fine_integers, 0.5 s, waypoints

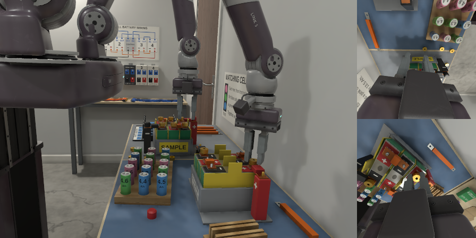R 485 -63 132, 0 0 -100, 82 -57 0, 19. L 341 200 178, 0 0 -100, -99 12 0, 34. Base. Camera 263 -639 349, 6 98 -21, 100 -5 3
48534,-6276,13227,27850,14522,-29,1944,34060,19957,17845,-20782,23552,-33,3389,0,0,0

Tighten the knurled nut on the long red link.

48470,-6329,13128,31296,-2538,-43,41,34042,19945,17849,-20781,23550,-30,3389,2,-4,0
